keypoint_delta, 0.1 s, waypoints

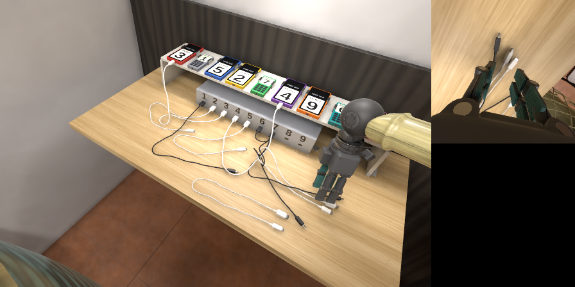R 340 569 366, -5 98 -21, -21 -22 -95, 40. Camera 1427, 4 73 68, 100 -6 0

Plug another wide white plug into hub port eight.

R500488475503496533515514537
